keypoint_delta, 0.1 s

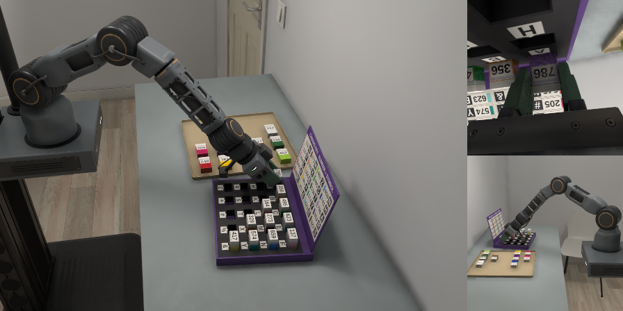R 119 739 924, 68 73 5, -7 0 100, 33. Base. Camera 804, 1 59 81, 100 -2 0

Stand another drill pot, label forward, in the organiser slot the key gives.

R500506500500500504500500496 B500500500
